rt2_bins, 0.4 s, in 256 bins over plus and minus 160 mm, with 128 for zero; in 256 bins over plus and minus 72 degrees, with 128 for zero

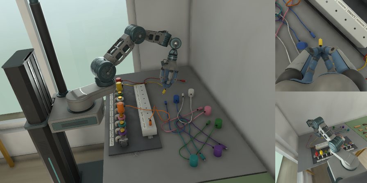R 582 143 79, -31 -27 -91, 3 96 -29, 0, tips 0 -8 160, 11 0 160, 0 11 159, -12 0 160. Base. Camera 291 -1046 782, 7 85 -52, 98 -14 -10

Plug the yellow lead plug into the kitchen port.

0 121 126 145 133 111 105 255 128 128 128 128 128 128 128 128 128 128 128 128 128 128 128
